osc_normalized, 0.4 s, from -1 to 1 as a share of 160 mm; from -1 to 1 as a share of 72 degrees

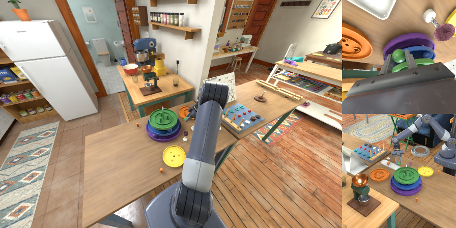R 504 -311 124, 33 38 -87, -75 66 1, 34. Base. Head -30 42. Camera 14 111 749, 65 -37 -67, -49 -87 0

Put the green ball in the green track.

[0.272, 0.394, 0.192, 0.000, 0.002, 0.107, 0.46, 0.000, 0.000, 0.000, 0.000, 0.000]
